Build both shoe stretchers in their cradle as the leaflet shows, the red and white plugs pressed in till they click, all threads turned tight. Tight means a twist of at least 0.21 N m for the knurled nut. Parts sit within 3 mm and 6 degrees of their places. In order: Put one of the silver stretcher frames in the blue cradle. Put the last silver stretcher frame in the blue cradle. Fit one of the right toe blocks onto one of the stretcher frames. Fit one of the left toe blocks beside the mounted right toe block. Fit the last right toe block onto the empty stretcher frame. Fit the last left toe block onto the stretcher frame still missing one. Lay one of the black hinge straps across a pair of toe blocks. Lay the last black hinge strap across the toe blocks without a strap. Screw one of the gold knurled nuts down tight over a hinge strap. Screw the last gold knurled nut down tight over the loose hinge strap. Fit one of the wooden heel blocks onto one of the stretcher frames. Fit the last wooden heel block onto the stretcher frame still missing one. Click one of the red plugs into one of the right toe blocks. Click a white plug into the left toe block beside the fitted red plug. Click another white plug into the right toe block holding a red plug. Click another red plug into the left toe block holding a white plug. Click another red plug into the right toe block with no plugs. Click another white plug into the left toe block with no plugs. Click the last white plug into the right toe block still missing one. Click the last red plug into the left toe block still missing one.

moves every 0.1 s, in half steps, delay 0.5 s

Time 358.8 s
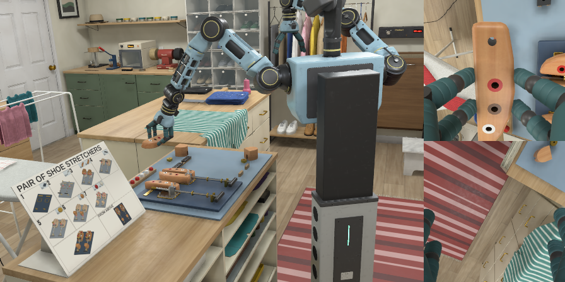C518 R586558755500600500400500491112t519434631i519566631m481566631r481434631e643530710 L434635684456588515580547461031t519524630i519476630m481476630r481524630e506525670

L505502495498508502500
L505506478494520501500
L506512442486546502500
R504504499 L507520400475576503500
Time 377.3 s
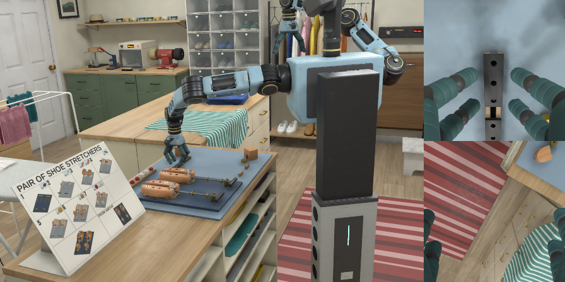C518 R586558755500600500400500491112t519434631i519566631m481566631r481434631e644530710 L451668710500600500408500539030t519523632i519477631m481477631r481523631e484577652

hold
hold
hold
hold
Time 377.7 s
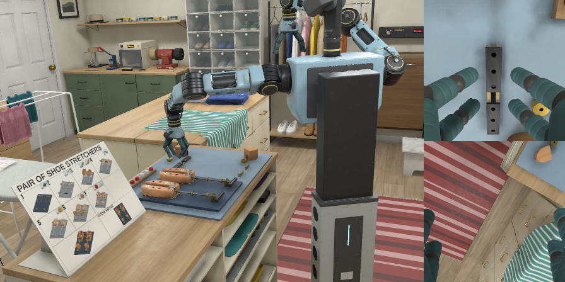C518 R586558755500600500400500491112t519434631i519566631m481566631r481434631e644530710 L451663710500600500408500539030t519523632i519477631m481477631r481523631e484574650

L504518503
L504534503
L504546503
L504550503
L506544503
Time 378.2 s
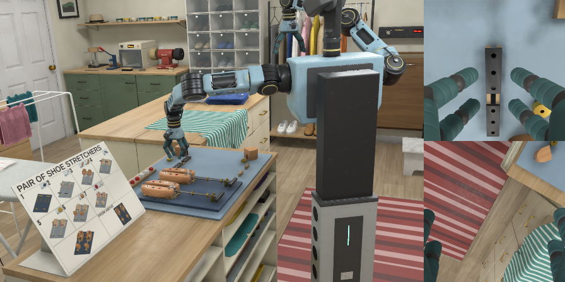C518 R586558755500600500400500491112t519434631i519566631m481566631r481434631e644530710 L451664710500600500408500539030t519523632i519477631m481477631r481523631e484575650

L506534501
L506526503
L504522501
L504518503
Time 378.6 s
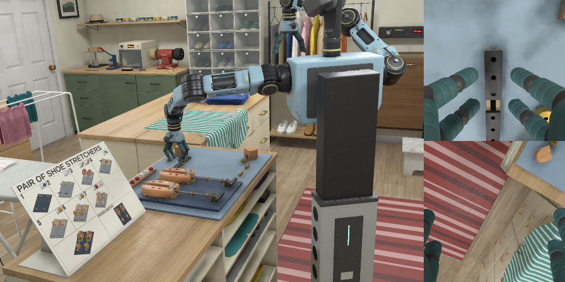C518 R586558755500600500400500491112t519434631i519566631m481566631r481434631e644530710 L451670710500600500408500539030t519523632i519477631m481477631r481523631e484577652

L504514503
hold
hold
hold
